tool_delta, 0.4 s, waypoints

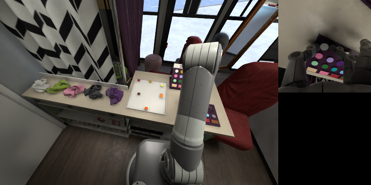R 428 735 484, 2 100 0, 98 -2 21, 31, tips 0 -28 175, 30 114 166, 0 26 178, -30 114 166. Base. Camera 771, 0 78 62, 100 0 0

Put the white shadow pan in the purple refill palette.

R500500501500500500509t500493501m500502500r500500500
